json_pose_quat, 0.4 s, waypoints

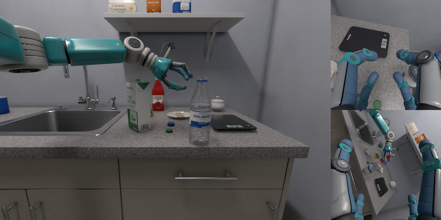R 332 -70 321, 15 99 -7, 96 -13 26, 126, tips 0 -73 123, 72 0 123, 0 72 123, -72 0 123. L 584 405 192, 64 -59 -50, -10 -71 70, 46, tips 0 32 123, 27 0 123, 0 -27 123, -27 0 123. Camera 143 66 209, 69 69 -22, 71 -71 0
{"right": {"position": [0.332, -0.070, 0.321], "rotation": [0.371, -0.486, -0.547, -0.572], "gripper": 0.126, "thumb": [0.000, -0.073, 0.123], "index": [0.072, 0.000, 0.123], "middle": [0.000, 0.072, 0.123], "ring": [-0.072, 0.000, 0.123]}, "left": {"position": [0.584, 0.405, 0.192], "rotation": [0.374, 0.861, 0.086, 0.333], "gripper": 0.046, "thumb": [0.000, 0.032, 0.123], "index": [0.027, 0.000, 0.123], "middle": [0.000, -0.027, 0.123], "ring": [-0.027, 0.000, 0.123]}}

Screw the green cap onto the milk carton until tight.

{"left": {"position": [0.591, 0.426, 0.122], "rotation": [0.222, 0.894, 0.364, 0.136], "gripper": 0.029, "thumb": [0.000, 0.028, 0.123], "index": [0.028, 0.000, 0.123], "middle": [0.000, -0.029, 0.123], "ring": [-0.029, 0.000, 0.123]}}
